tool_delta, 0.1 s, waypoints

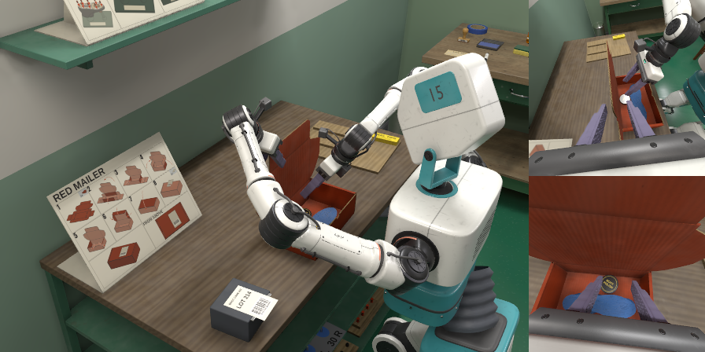R 143 993 1449, -45 85 28, 56 3 83, 66. L 21 825 1344, 33 77 55, 85 1 -53, 46. Base. Camera 1106, 0 55 84, 100 0 0

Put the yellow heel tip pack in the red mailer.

R495568471499498511500 L512500534500501500459 B500500500
